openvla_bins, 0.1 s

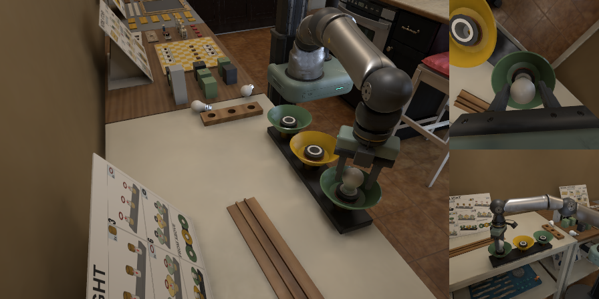R 289 66 656, 3 76 65, 91 25 -34, 54. Base. Camera 1424, -3 -76 -65

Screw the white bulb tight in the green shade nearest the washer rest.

128 128 128 127 96 101 125 128 128 128
